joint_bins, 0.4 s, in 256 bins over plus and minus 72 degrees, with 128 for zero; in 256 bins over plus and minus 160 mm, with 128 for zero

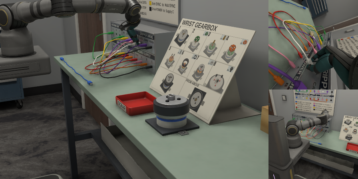R joints 56 79 80 77 -41 55 -91, 596 -11 931, 38 2 -92, 1 100 2, 5, tips 14 27 105, 14 51 105, 5 38 52. Torso joints 568. Base. Camera -45 -1582 1224, 35 89 -30, 93 -38 -4

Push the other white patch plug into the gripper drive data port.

128 128 128 128 128 128 128 0 129 134 125 130 122 125 128 128 128 128 128 128 128
